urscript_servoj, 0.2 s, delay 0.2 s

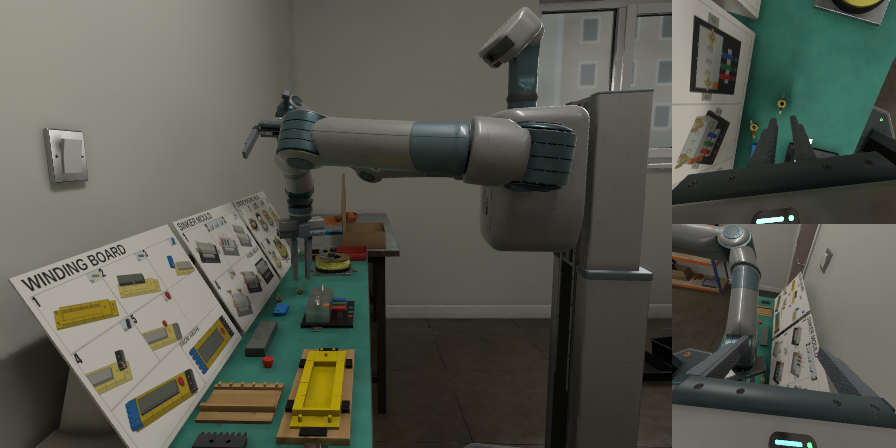R joints 83 33 -46 75 -67 89 -47, 701 -117 1192, 2 82 -58, 100 4 8, 128. L joints 98 1 -112 81 -80 66 17, 614 -101 846, 3 -5 -100, -87 -50 0, 24. Torso joints 657. Camera 269 1053 1181, 20 -97 -16, -98 -20 -3
servoj([1.4533, 0.5722, -0.7943, 1.3039, -1.1701, 1.5483, -0.8236]) # right
rq_move(0) # right
servoj([1.7054, 0.0141, -1.9572, 1.4167, -1.3920, 1.1562, 0.2993]) # left
rq_move(207) # left
set_torso([0.657])

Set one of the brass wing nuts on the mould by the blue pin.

servoj([1.4551, 0.5709, -0.7947, 1.3046, -1.1703, 1.5481, -0.8210]) # right
servoj([1.6342, -0.0953, -1.9489, 1.2034, -1.3692, 1.2354, -0.1319]) # left
